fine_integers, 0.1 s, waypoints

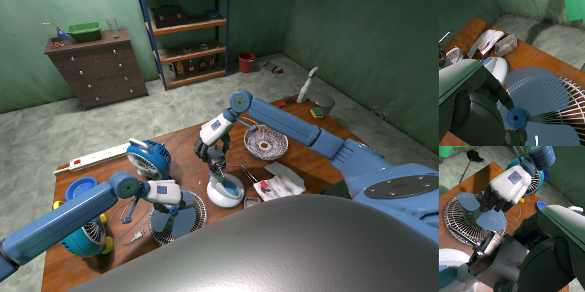R 595 -224 248, 0 1 -100, 1 100 1, 69, tips 22 23 176, 30 115 178, 5 114 178, -18 109 173, -39 111 155. L 489 28 101, 0 1 -100, 23 97 1, 21, tips 21 -36 176, 21 -95 178, 9 -61 91, -14 -59 81, -31 -58 74. Camera 129 -33 915, 58 -27 -77, -42 -91 0
59490,-22384,24830,145,31399,92,6932,2176,2350,17647,2979,11460,17809,547,11363,17803,-1759,10933,17253,-3926,11087,15525,48945,2801,10134,3589,31190,115,2052,2129,-3647,17644,2126,-9517,17803,923,-6141,9099,-1387,-5856,8125,-3066,-5831,7394

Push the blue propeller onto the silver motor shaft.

59390,-22473,24871,125,31398,56,5482,2278,5353,17133,2967,9533,17572,566,10367,17646,-1691,10549,17167,-3919,11119,15526,47620,2298,13134,3484,30298,444,571,2218,-4900,17354,2345,-8208,17450,921,-6233,9042,-1408,-5858,8136,-3049,-5901,7278
